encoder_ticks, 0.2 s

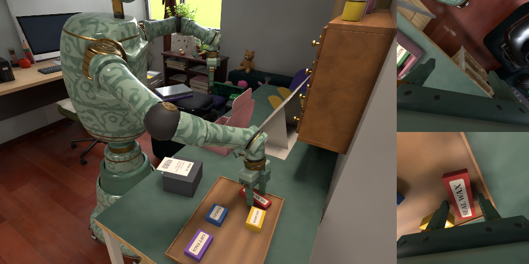R joints 77 50 -92 73 91 -77 98, 560 -410 28, 15 -15 -98, 72 69 1, 60. L joints 106 57 -103 116 122 -100 88, 438 263 197, 0 0 -100, 0 100 0, 110. Torso joints 321. Base. Camera 348 -989 629, 2 86 -52, 100 -1 2
2924,2622,996,2881,3087,1177,3158,60,3253,2700,878,3362,3437,916,3052,110,321,0,0,2048

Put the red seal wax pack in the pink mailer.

2923,2622,996,2882,3085,1178,3161,60,3253,2700,878,3362,3437,916,3052,110,321,0,0,2048
